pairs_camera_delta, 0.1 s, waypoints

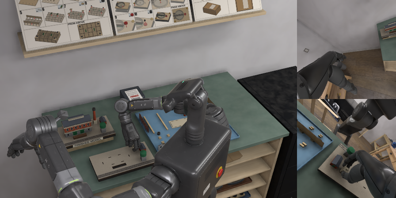R -74 240 2013, -2 81 59, 47 53 -71, 14, tips 16 32 124, 24 61 125, 6 60 125, -10 42 57, -21 40 53. L -386 196 1315, -1 80 60, 83 34 -45, 96, tips 15 12 123, 21 -106 124, 4 -106 125, -13 -107 122, -28 -104 102. Base. Camera 1454, 1 -80 -60

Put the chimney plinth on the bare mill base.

R: position x=+0 y=-2 z=-2 grip=-13 thumb thumb_x=+1 thumb_y=+9 thumb_z=-2 index index_x=-1 index_y=-4 index_z=-2 middle middle_x=+0 middle_y=-4 middle_z=-2 ring ring_x=+0 ring_y=-1 ring_z=+0 little little_x=+0 little_y=+1 little_z=-1 | L: position x=-1 y=+0 z=+0 rotation rx=+0.1 ry=-0.1 rz=+0.2 | base forward=+0 left=+0 turn_left=+0.0
